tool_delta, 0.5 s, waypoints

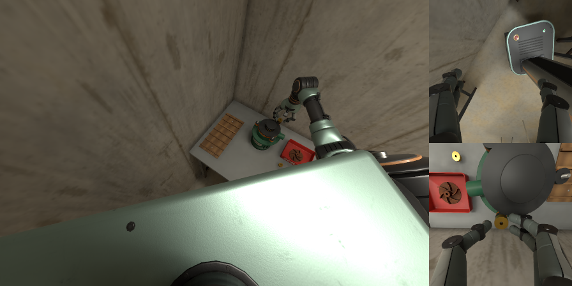R 375 664 472, 1 100 0, -85 1 53, 29, tips 0 -24 145, 12 22 146, -12 22 146. L -273 813 -107, 0 100 0, 100 0 -4, 126, tips 0 75 146, 12 -74 147, -12 -74 147. Base. Camera 867, 0 90 44, 100 0 0

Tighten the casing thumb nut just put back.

R499501500499500366501t500500500i500500500m500500500 L500500500t500500500i500500500m500500500 B500500500
